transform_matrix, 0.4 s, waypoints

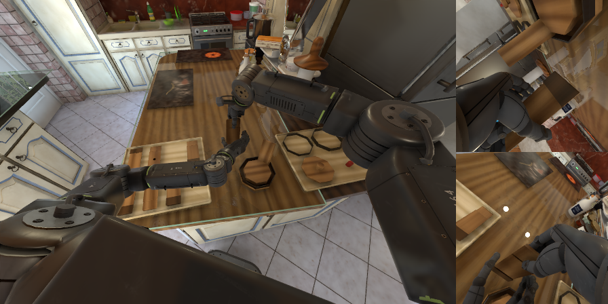R 549 140 215, -20 -5 -98, 85 49 -20, 3, tips 13 31 104, 20 46 105, 6 46 105, -8 34 49, -18 34 44. L 531 134 159, 85 49 -19, -48 87 8, 68, tips 13 1 104, 18 -79 105, 3 -79 105, -11 -79 102, -23 -80 90. Base. Head 18 52. Camera 126 25 611, 58 19 -79, 31 -95 0
right matrix: -0.488 0.850 -0.197 0.549 0.871 0.489 -0.052 0.140 0.052 -0.197 -0.979 0.215; gripper: 0.003; thumb: 0.013 0.031 0.104; index: 0.020 0.046 0.105; middle: 0.006 0.046 0.105; ring: -0.008 0.034 0.049; little: -0.018 0.034 0.044
left matrix: -0.203 -0.484 0.851 0.531 -0.018 0.871 0.491 0.134 -0.979 0.085 -0.185 0.159; gripper: 0.068; thumb: 0.013 0.001 0.104; index: 0.018 -0.079 0.105; middle: 0.003 -0.079 0.105; ring: -0.011 -0.079 0.102; little: -0.023 -0.080 0.090
base: 0.000 0.000 0.000
head: 0.312 0.909

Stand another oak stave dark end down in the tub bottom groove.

right matrix: -0.527 0.829 -0.188 0.557 0.849 0.526 -0.058 0.134 0.051 -0.190 -0.981 0.213; gripper: 0.000; thumb: 0.014 0.042 0.100; index: 0.019 0.041 0.103; middle: 0.005 0.041 0.103; ring: -0.008 0.035 0.048; little: -0.018 0.035 0.043
left matrix: -0.224 -0.483 0.847 0.503 -0.039 0.872 0.487 0.126 -0.974 0.076 -0.214 0.165; index: 0.018 -0.080 0.105; middle: 0.003 -0.080 0.105; ring: -0.011 -0.080 0.102; little: -0.023 -0.081 0.089
head: 0.311 0.907
